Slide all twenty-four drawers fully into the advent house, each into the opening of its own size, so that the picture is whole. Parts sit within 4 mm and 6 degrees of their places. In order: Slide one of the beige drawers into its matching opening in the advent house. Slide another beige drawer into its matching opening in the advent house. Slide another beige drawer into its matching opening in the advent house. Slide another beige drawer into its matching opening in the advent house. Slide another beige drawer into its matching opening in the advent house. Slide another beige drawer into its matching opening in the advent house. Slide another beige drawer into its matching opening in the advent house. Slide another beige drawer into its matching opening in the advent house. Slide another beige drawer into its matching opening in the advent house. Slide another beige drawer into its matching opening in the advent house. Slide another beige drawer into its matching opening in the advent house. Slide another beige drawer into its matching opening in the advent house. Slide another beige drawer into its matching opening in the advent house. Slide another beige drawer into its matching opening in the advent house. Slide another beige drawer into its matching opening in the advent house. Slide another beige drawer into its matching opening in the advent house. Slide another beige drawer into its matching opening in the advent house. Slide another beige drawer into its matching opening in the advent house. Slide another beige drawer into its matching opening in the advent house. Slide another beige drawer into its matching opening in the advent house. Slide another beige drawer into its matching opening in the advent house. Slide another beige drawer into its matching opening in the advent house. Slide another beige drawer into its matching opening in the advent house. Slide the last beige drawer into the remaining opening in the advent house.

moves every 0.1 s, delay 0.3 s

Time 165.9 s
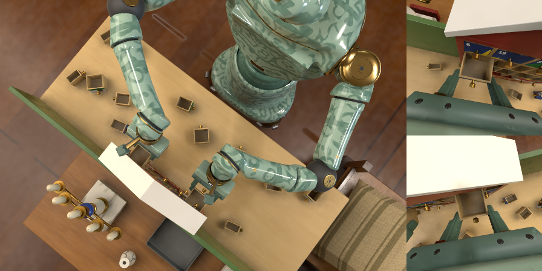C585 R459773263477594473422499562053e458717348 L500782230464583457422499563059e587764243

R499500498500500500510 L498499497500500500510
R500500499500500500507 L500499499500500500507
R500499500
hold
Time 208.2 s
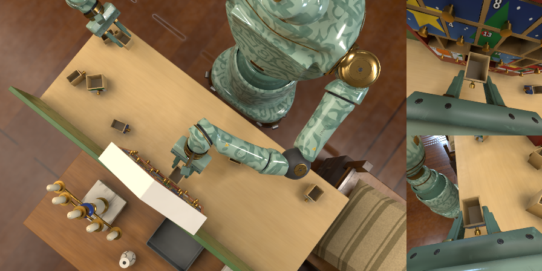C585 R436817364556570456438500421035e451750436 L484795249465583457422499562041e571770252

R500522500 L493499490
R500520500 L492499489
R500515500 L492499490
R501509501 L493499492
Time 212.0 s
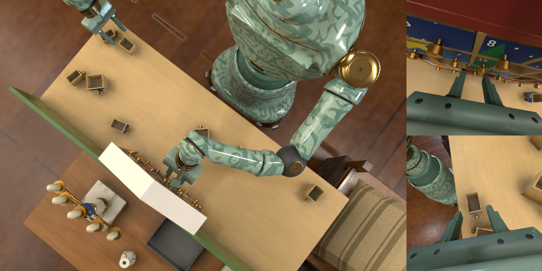C585 R430818369544583465438500421052e452749437 L480795244464584459425500566058e569769253

L505504515495529492500
L504504515495529492500
L504503513495529492500
L504503512495529491500
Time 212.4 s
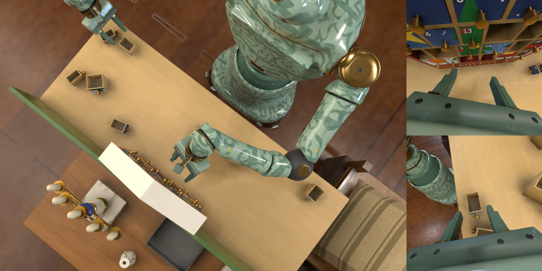C585 R430818369544583465438500421052e452749437 L484796252458585467454512588070e574771251

L504503511495529491500
L504503511495529492500
L504503511496529492500
L504503510496529491500
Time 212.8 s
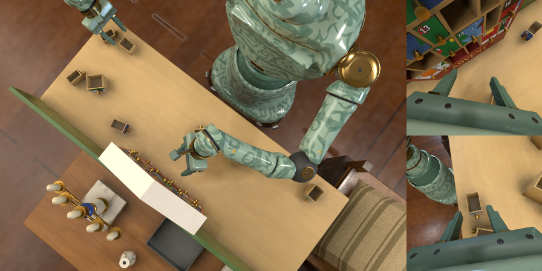C585 R430818369544583465438500421052e452749437 L486797257457588479499523597070e577771250

L504503510496529491500
R500499501 L504503510496528492500
L504503509496529492500
L505502508496529491500
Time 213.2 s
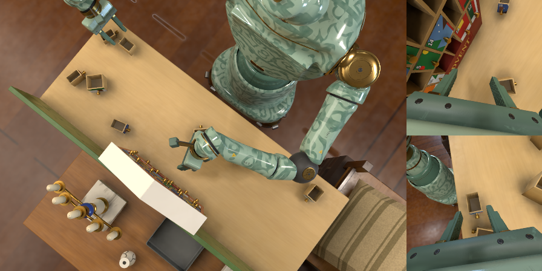C585 R430818369544583465438500421052e452749437 L487799261461591490539526588070e577771249

L505502508496529491500e491499504
L504503508496529492500
L505503508496529492500
L505502507496529491500
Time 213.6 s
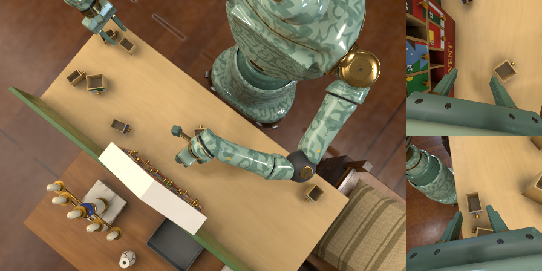C585 R430818369544583465438500421052e452749437 L489800266472596500580523556070e573769251

L505503507497529491500
L505503507497529491500
L505502506497529492500
L505502506497529492500
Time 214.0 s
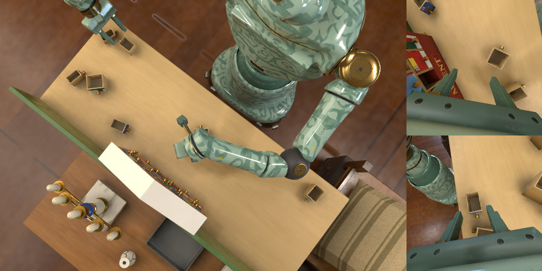C585 R430818369544583465438500421052e452749437 L491802269486599504598514514070e569768253

L505502506497529491500
L504502506497528491500e487498510
L504502505497529491500e488498510
L505503505498529491500e490491506
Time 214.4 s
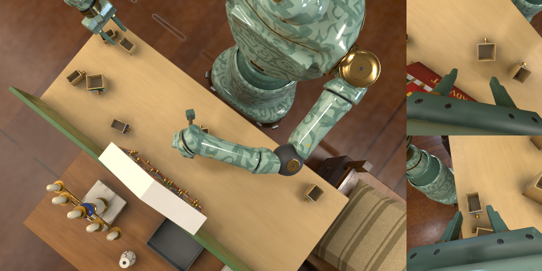C585 R430818369544583465438500421052e452749437 L494803271500600503595501469070e564765256

L505502505498529491500e491486504
L504502505498528492500e492486504
L504502505498528492500e492487505
L504502505498529491500e492487506
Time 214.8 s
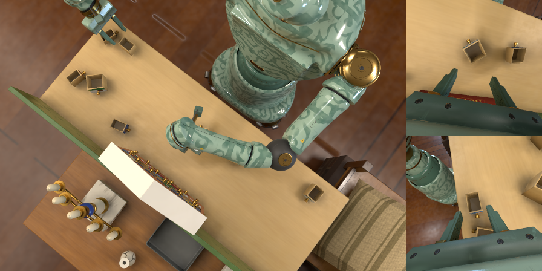C585 R430818369544583465438500421052e452749437 L496804274513599495571487431070e559762259

L504502505498529491500e491489506
L504502504498529491500e492490506
L503502504498529491500e493490506
L503502505498529491500e493493506
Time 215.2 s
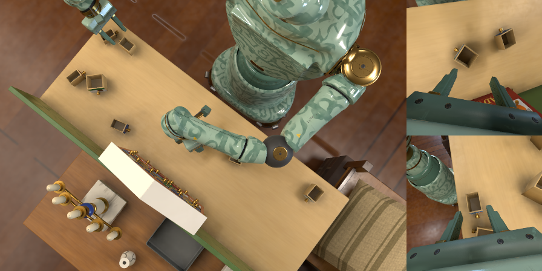C585 R430818369544583465438500421052e452749437 L497806276522596484532477408070e555756261

L503503505499528491500e493495506
L503503505499529490500e495496505
L503503505499529490500e496497505
L502504506499529491500e496499504
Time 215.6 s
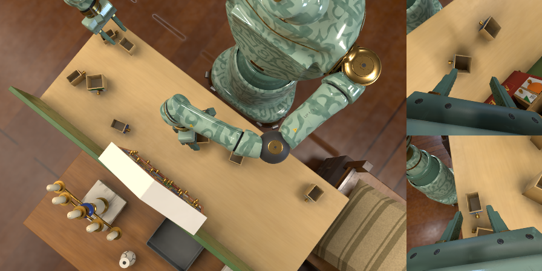C585 R430818369544583465438500421052e452749437 L498807277525593472491473404070e553754263

L502503506499529491500e497499503
L503504506499528490500e497500503
L502504507499528490500
L502505508499528491500
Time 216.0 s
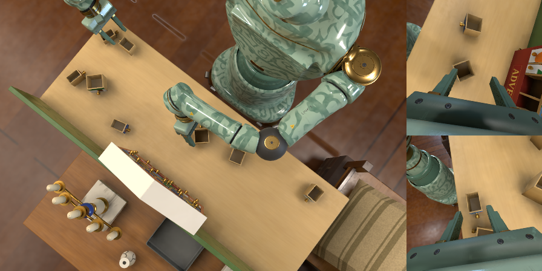C585 R430818369544583465438500421052e452749437 L499809280522589459447476419070e551752265

L502506509499528491500
L502507509500528490500
L502508511500527490500
L503510511500524492500
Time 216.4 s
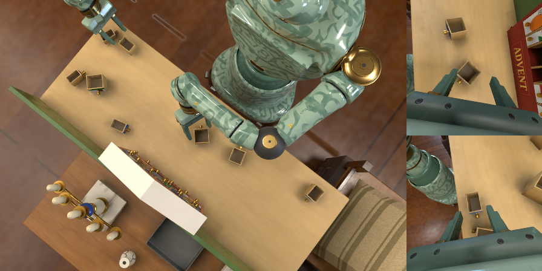C585 R430818369544583465438500421052e452749437 L500811283513585448411486455070e550756266

L502511507500517495500
L501510502500509497500
L500506500
hold
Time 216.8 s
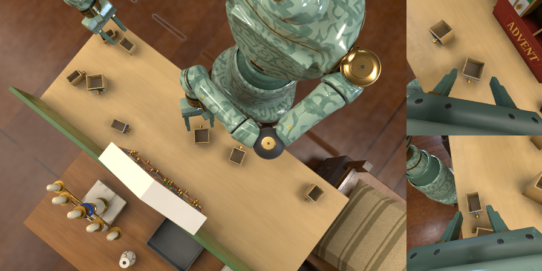C585 R430818369544583465438500421052e452749437 L501816287504584445401498489070e552764267

L501500500500500500500
L501499500
L501500500
R501503499501499501500 L501503499
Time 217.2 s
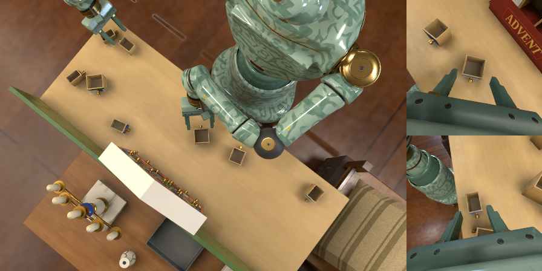C585 R430818369544583465438500421052e452749437 L501817287504583445400499492070e552766267

R502508498 L502508498501501500500
R503512497501499500500 L502513497
R504515497500499500500 L501516497
R503516498 L501516497
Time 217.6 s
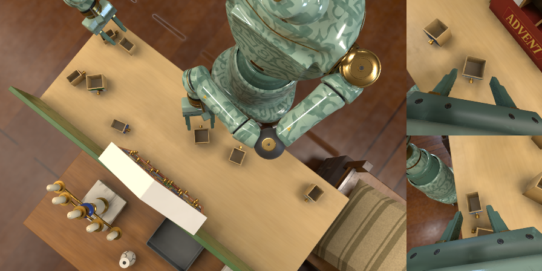C585 R430820369544583467439501421052e452749436 L501819287503584445400499493070e553768267

R503515499 L501516497
R502511499 L501512498
R502508499 L501508499500501501500
R501505500 L500505499
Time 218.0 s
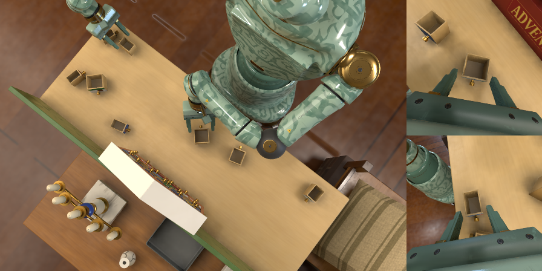C585 R431826368545583467440501420052e451750435 L502825285503584446400499493070e555774267

R501502500
L501501500
hold
hold
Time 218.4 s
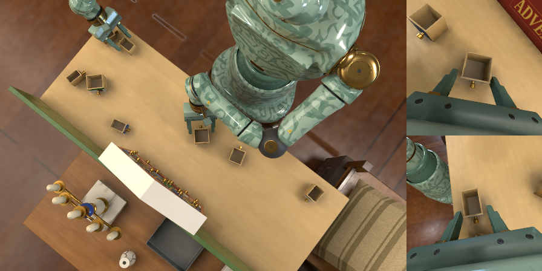C585 R432830368544583467440501420052e450751433 L502829285502584446400499494070e557779268

R500499500500500500460 L500499500500500500460
R500499500500500500460 L500499500500500500460
R500500500500500500463 L500499501500500500460
L500499501500500500490
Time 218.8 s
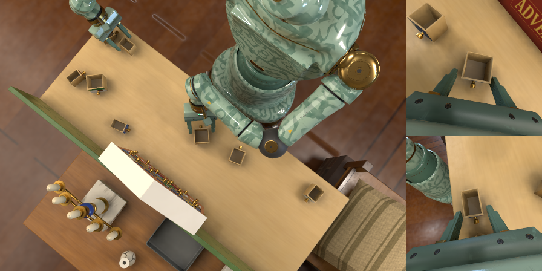C585 R432830368544583467440501420037e450751433 L502829285502584446400499494065e558780268

R501499500 L500499500500500500490
R501497500 L500497500500500500490
R500493500 L501493500
R500486501 L501486500
R500480501 L501480500
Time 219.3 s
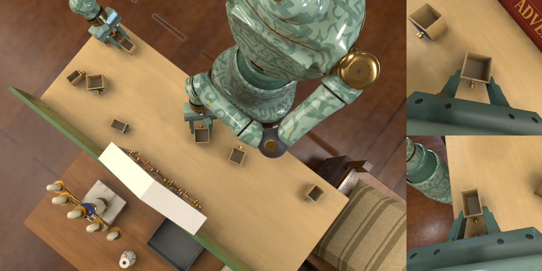C585 R432829368545583467440501420035e450751433 L502829285502584446400499494053e557779268

R501476500 L500476501
R501475500 L500475500
R501478501 L500478500
R501483500 L500484500
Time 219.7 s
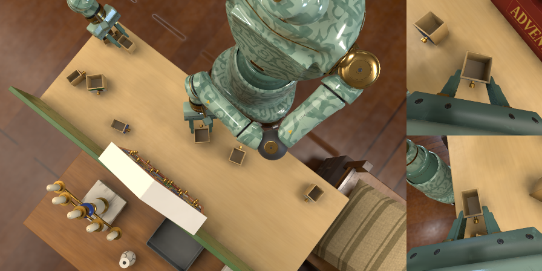C585 R432824368544583467439501420035e451750435 L502823285502584446400498494053e556774266

R500490500 L500491500
hold
hold
hold
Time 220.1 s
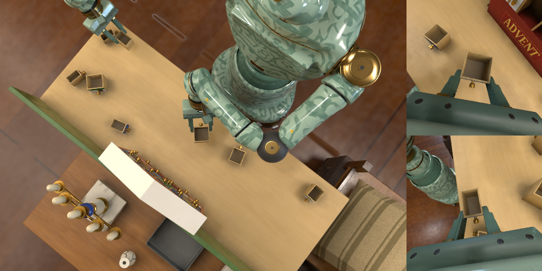C585 R432815368544583467440501420035e453748438 L502814285502584446400499494053e554764264

L501492501500499500500
L502486500500497501500
L508485493500488504500
L515487486500479507500
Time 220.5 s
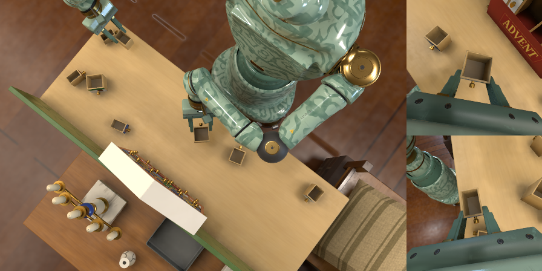C585 R432814368544583467440501420035e453748438 L502812285503584446400499493053e554762264

L518491484501473509500
L518494484501470510500
L516495486501470510500e511485489
L515495488501469510500e511487490
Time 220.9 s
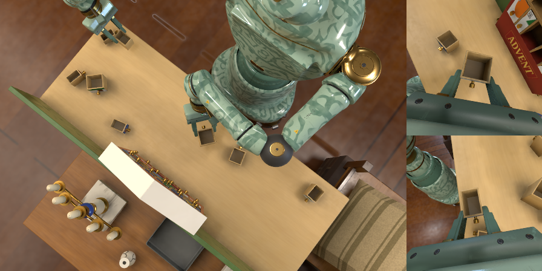C585 R432814368544583467440501420035e453748438 L506807281508585447405491471053e555754261

L514496489501469509500
L513497490501469510500
L512497491501469510500
L511497491501469510500
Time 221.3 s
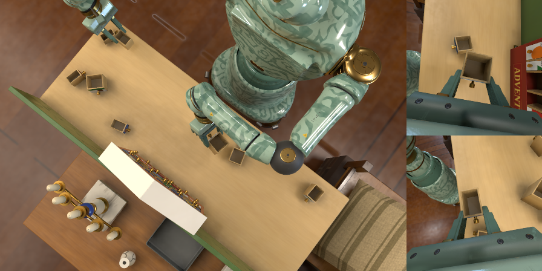C585 R432814368544583467440501420035e453748438 L513805274520588457436478427053e561745255

R500500500 L511498492502469510500
L510498492502469510500
R500499499 L509497492502469509500
L509498493502469509500
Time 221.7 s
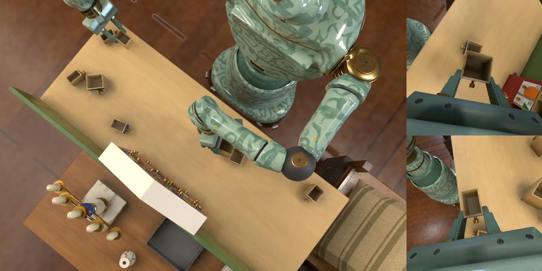C585 R432814368544583467440501420035e453748438 L518805270523592467475473407053e566741252

R499499500 L509499494502470509500
L508498493502469509500
L507498493502468510500
L507498493502469509500
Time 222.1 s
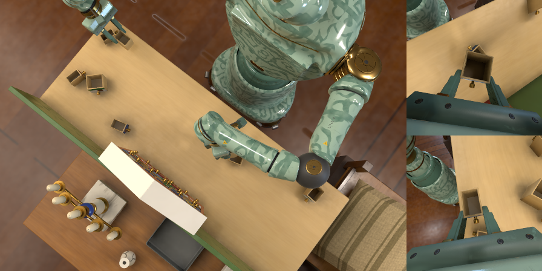C585 R432814367544583467440501420035e452748437 L522804267521596484530477407053e576738246

R500499500 L507498493502470509500
R500498500 L507498493502469509500
R501490498500500501500 L506498493503468509500
R504483493500501501500 L506499493503469509500
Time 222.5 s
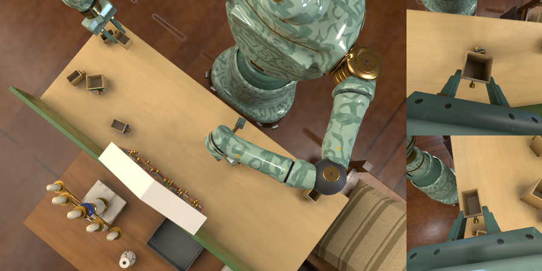C585 R432814367544583467440501420035e452748437 L524803263514599494568486428053e584737243

R516483477500505500500 L506499493503469509500
R528486458500508499500 L506498492503469509500
R534489448500511499500 L506498491503469509500
R536490446499515500500 L506498491503469509500
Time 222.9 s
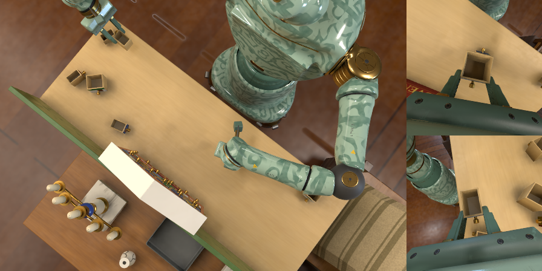C585 R433809364543584466438500422035e453748438 L527803260500600502595500469053e595737240

R536490445499518500500 L506498492503469509500
R535490446499519499500e485501475 L506498492504469509500
R535491445499520499500e484501468 L506498490504468509500
R535491445499522500500 L506498489504468509500
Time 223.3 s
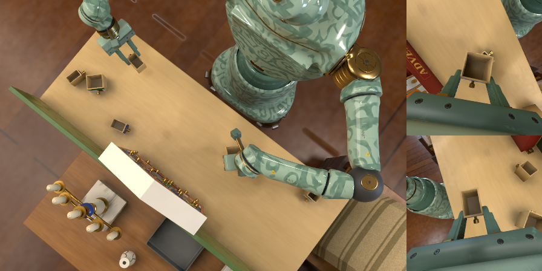C585 R449804339534584458422500438035e448749431 L529802256483598503596516523053e610737238

R535493446499523500500 L507498490504469509500
R534493447499524500500 L507498489504469509500
R533493447499524500500 L507498488504469509500
R534493447499524500500 L508498488504469509500
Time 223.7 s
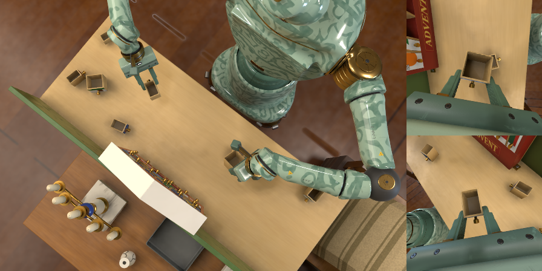C585 R462801317521584449407500462035e443750419 L532801251470596499575524561053e618738239

R534494447499525500500 L509498488505469510500
R533494447499525500500 L509498488505468510500
R533495448499523501500 L510498487505468509500
R534496448499522501500e534485420 L510498486505469508500
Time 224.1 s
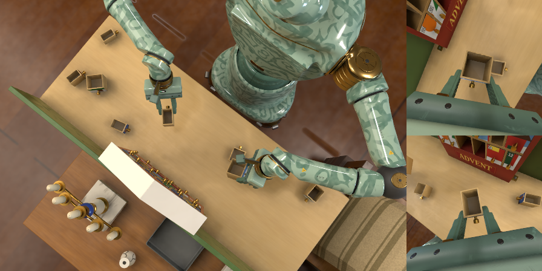C585 R478798291499583445400500503035e438750380 L535800245459590487528526592053e630740240

R534496448499521501500 L511498486505470509500
R534495447499520501500 L512498485505469509500
R534495448499518501500 L514498484505469509500
R534496447499516500500 L515498483505469509500
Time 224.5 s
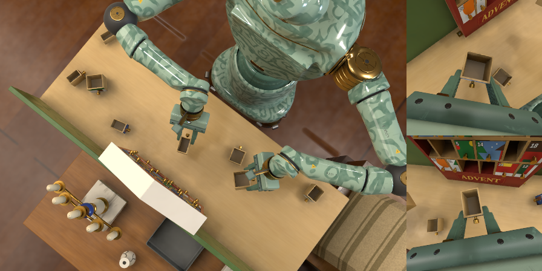C585 R493797267479583448407499536035e453744345 L540800239457586474479519596053e635742242

R528496446499513500500 L517498482505471508500e510499504
R519497450499510501500 L517498482505474507500e509498504
R505498463499506501500 L514498486504481505500
R493499478 L510499491502489503500
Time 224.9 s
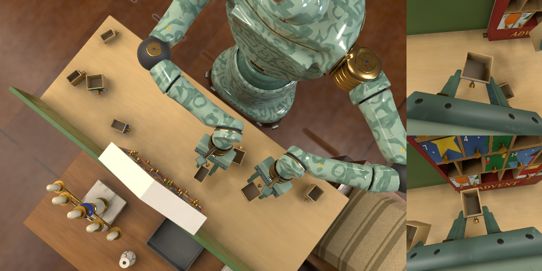C585 R506795243467582454418499558035e478743323 L546799231461583461436506577053e640743244

R490499490499500500500 L504499496501494501500
L501499499
hold
hold
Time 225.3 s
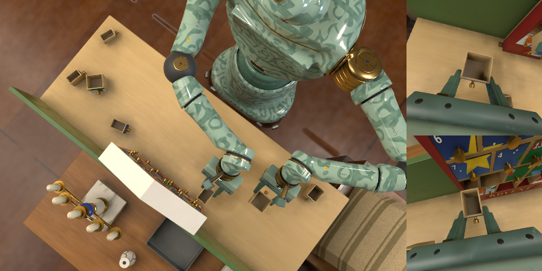C585 R506795232464582456421499562035e489745318 L551799226464583457422499563053e643743245

R497500497502500500500
R494500493503500499500
R494500492
R494500493
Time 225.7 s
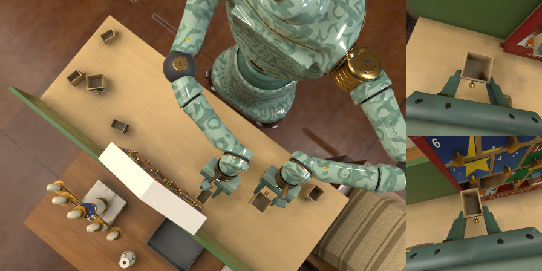C585 R505795231464582456421498562035e490745317 L551799226465583457422499562053e643743245

R492499491 L500500501500500501500
R491499489
R492499488500500500500
R493499490
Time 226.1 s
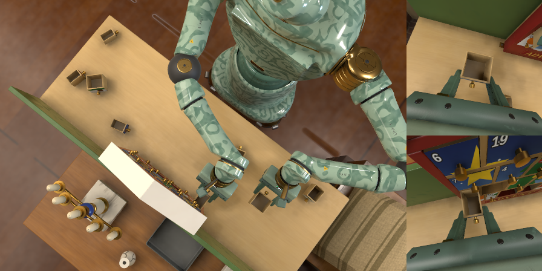C585 R503795228465583458421498562035e492746317 L551799226465583457422499562053e643743245

R495499494
R498499498500499500510
R499499500500500500507
R501499501
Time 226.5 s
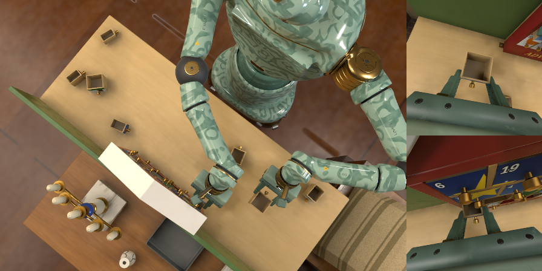C585 R499795223465584458421498562035e497747315 L551799226464583457422498562053e643743245

R504499504
R507499508
R507500512
R508500512
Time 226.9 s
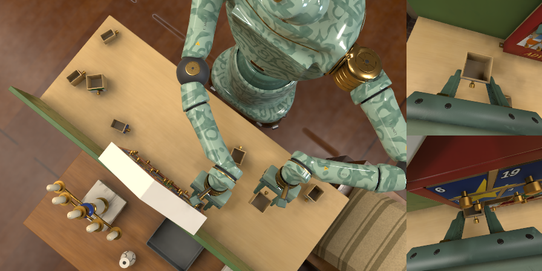C585 R499795223465584458421498562042e497747315 L551799226464583457422498562053e643743245

R506499508
R503499504500500500476
hold
hold
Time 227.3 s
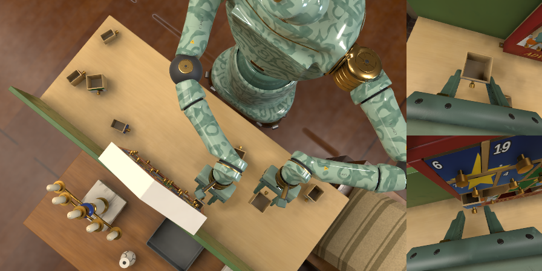C585 R502795227465584458421498562042e493747316 L551799226464583457422498562053e643743245

hold
R501499501
hold
hold
hold
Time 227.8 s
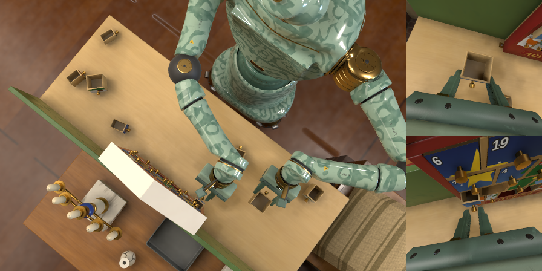C585 R503795228465584458421498562018e492747317 L551799226464583457422498562053e643743245

hold
R497500496
R493500492
R491499489 L500499500
R492499489
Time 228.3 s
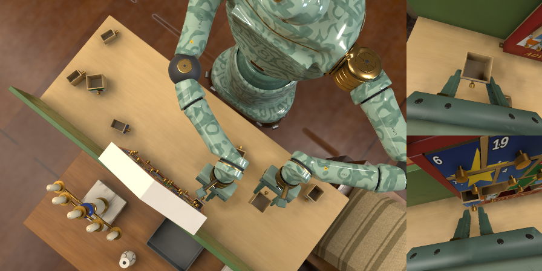C585 R502795227465584458421498562018e493747316 L551799226464583457422498562053e643743245

R493500492
R495500494
hold
hold
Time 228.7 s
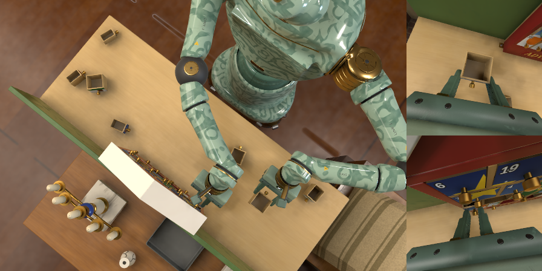C585 R498795223465584458421498562018e498748315 L551799226464583457422498562053e643743245

R505499507
R510499517500500500528
R506500532e462493511
R499502546501501499500e450490519
